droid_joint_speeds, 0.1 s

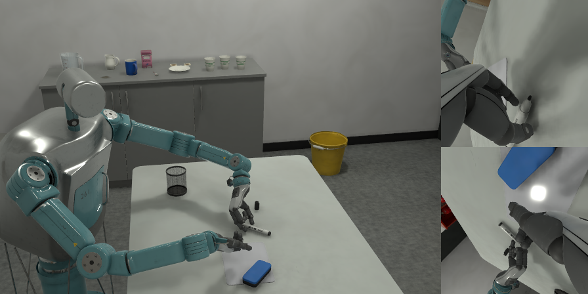R joints 64 15 -27 65 -89 66 -64, 694 -35 876, 24 93 29, 8 28 -96, 0, tips 64 95 80, 23 81 105, 5 84 111. L joints 78 32 -62 65 -79 58 78, 683 152 756, 52 -15 -84, 28 96 0, 21, tips 15 -22 124, 15 -72 125, 6 -44 74. Torso joints 155. Camera 1001 -1319 1724, -25 88 -40, 96 27 -1

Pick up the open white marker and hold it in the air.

[0.01, -0.01, 0.00, -0.03, 0.00, 0.00, -0.02, 1.00, 0.000, 0.000, 0.000, 0.000, 0.000, 0.000, 0.000, 0.000, 0.000, -0.03, -0.04, 0.00, -0.08, 0.01, -0.02, -0.08, 0.77, 0.000, 0.000, 0.000, 0.000, 0.000, 0.000, 0.000, 0.000, 0.000, 0.000]
